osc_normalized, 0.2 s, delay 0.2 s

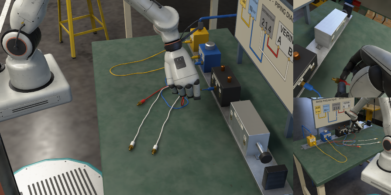R 585 -334 917, 31 15 -94, -25 -94 -23, 0, tips 24 52 154, 26 79 157, 9 64 89, -14 61 79, -31 59 72. Base. Camera -57 -1378 1778, 32 75 -58, 91 -42 -4

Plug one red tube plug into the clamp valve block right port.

[0.010, -0.009, -0.008, -0.002, -0.001, -0.043, 1.00, 0.000, 0.000, 0.000, 0.000, 0.000, 0.000, 0.000, 0.000, 0.000, 0.000, 0.000, 0.000, 0.000, 0.000, 0.000, 0.000, 0.000, 0.000]
